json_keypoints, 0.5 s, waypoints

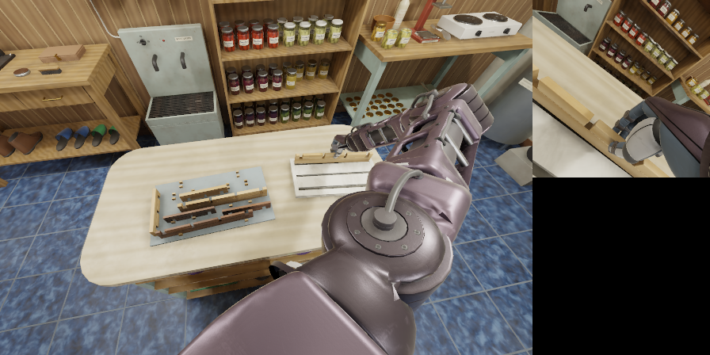R 305 -626 69, 4 4 -100, 75 -66 0, 7, tips 12 28 105, 20 48 106, 5 48 105, -8 34 50, -17 32 45. Base. Head -44 55. Camera 101 -55 679, 41 -40 -82, -70 -72 0
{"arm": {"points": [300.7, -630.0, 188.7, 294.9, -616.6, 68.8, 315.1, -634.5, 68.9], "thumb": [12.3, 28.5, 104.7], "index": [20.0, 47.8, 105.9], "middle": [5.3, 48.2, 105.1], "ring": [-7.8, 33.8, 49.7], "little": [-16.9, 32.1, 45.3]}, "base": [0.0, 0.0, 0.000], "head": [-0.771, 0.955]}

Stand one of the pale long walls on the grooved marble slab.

{"arm": {"points": [298.3, -631.9, 178.5, 294.3, -621.3, 58.7, 309.3, -634.6, 58.7], "thumb": [14.7, 47.2, 97.9], "index": [18.1, 38.4, 102.3], "middle": [4.5, 40.0, 101.1], "ring": [-7.9, 34.0, 49.4], "little": [-16.4, 32.0, 45.4]}, "head": [-0.769, 0.955]}
